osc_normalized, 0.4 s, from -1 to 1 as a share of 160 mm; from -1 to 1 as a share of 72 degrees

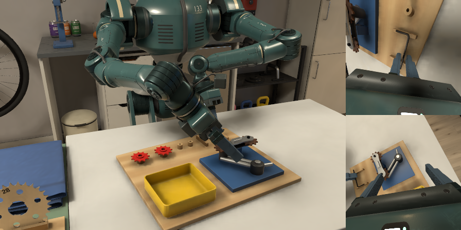R 647 -87 930, 9 66 -74, 99 -13 0, 110. L 409 1 833, 49 7 -87, -86 -12 -50, 14. Base. Camera 1187 -393 1271, -87 29 -41, 32 95 -1

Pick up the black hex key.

[0.000, 0.000, 0.000, 0.000, 0.000, 0.000, -1.00, 0.008, -0.002, -0.014, 0.000, 0.000, 0.000, 0.99, 0.000, 0.000, 0.000]
